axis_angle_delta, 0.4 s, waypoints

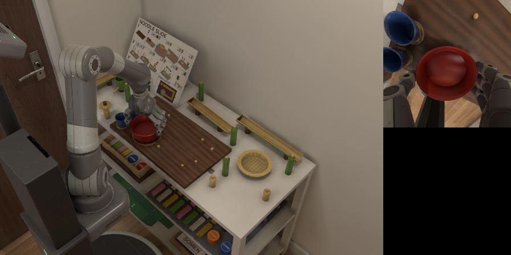R 464 201 86, 1 -3 -100, 50 -86 3, 133, tips 0 -80 176, 30 70 178, 0 76 178, -30 69 178. Base. Camera -287 -853 1371, 49 50 -71, 71 -70 0

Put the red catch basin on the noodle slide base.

position: 0.1 -0.3 -1.1; rotation: -0.67 -0.75 0.00 0.5; gripper: 11.8; thumb: 0.0 1.7 0.3; index: 0.0 -0.7 0.1; middle: 0.0 -1.3 0.2; ring: 0.0 -0.7 0.1
base: 0.0 0.0 0.0
